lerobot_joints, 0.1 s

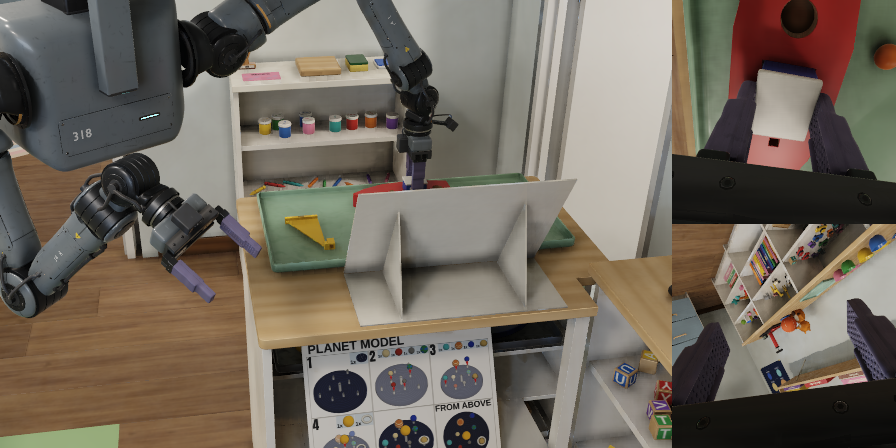R joints 8 -3 -21 133 -8 -84 30, 506 -48 1045, 77 32 -54, -16 93 32, 94. L joints -14 118 -66 95 -8 23 -23, 143 716 827, 0 0 -100, 86 -51 0, 43. Torso joints 385. Base. Camera 1474 -658 1746, -67 57 -48, 65 76 0
{"right_j1.pos": 8.0, "right_j2.pos": -3.4, "right_j3.pos": -21.1, "right_j4.pos": 132.5, "right_j5.pos": -8.3, "right_j6.pos": -84.2, "right_j7.pos": 30.0, "right_grip.pos": 100, "left_j1.pos": -13.7, "left_j2.pos": 118.1, "left_j3.pos": -66.5, "left_j4.pos": 94.8, "left_j5.pos": -8.0, "left_j6.pos": 22.7, "left_j7.pos": -22.8, "left_grip.pos": 46, "t1.pos": 384.9, "forward.pos": 0.0, "left.pos": 0.0, "turn_left.pos": 0.0}

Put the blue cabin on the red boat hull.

{"right_j1.pos": 8.0, "right_j2.pos": -3.4, "right_j3.pos": -21.1, "right_j4.pos": 132.5, "right_j5.pos": -8.3, "right_j6.pos": -84.2, "right_j7.pos": 30.0, "right_grip.pos": 100, "left_j1.pos": -13.9, "left_j2.pos": 117.7, "left_j3.pos": -66.3, "left_j4.pos": 94.7, "left_j5.pos": -8.1, "left_j6.pos": 22.4, "left_j7.pos": -22.9, "left_grip.pos": 35, "t1.pos": 384.9, "forward.pos": 0.1, "left.pos": 0.1, "turn_left.pos": 0.0}
